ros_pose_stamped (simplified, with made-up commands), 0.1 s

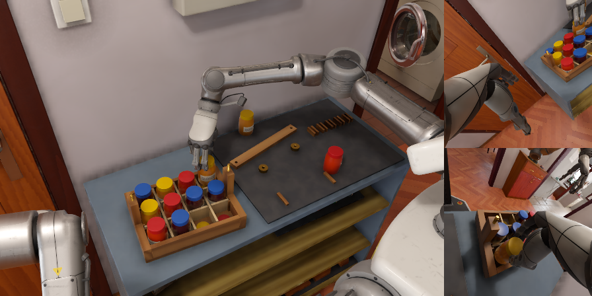R 665 44 140, 0 0 -100, -48 88 0, 40, tips 14 21 134, 26 77 135, 7 78 135, -11 46 60. L 548 517 265, 0 0 -100, -94 34 0, 104, tips 9 10 133, 25 -112 135, 7 -113 135, -11 -113 131. Base. Camera 18 555 944, 55 -49 -68, -65 -76 2
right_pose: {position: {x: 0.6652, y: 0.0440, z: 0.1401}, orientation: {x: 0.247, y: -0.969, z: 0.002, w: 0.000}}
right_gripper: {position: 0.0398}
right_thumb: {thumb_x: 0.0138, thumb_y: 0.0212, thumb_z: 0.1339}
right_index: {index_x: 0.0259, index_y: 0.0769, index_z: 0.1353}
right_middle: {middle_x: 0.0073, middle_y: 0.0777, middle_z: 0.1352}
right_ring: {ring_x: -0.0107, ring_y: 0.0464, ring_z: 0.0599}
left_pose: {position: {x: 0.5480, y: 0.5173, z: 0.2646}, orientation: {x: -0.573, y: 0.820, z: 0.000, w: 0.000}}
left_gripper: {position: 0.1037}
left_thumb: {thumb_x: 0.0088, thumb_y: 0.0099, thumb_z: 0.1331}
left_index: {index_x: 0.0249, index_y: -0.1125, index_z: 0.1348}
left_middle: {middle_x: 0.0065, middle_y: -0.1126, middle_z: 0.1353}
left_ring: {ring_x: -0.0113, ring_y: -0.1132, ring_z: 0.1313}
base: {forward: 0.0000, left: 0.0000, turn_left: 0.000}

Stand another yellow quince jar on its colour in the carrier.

right_pose: {position: {x: 0.6649, y: 0.0436, z: 0.1200}, orientation: {x: 0.247, y: -0.969, z: 0.002, w: 0.000}}
right_gripper: {position: 0.0247}
right_thumb: {thumb_x: 0.0128, thumb_y: 0.0388, thumb_z: 0.1305}
right_index: {index_x: 0.0249, index_y: 0.0674, index_z: 0.1334}
right_middle: {middle_x: 0.0069, middle_y: 0.0691, middle_z: 0.1332}
right_ring: {ring_x: -0.0107, ring_y: 0.0462, ring_z: 0.0602}
left_pose: {position: {x: 0.5475, y: 0.5170, z: 0.2649}, orientation: {x: -0.573, y: 0.820, z: 0.000, w: 0.001}}
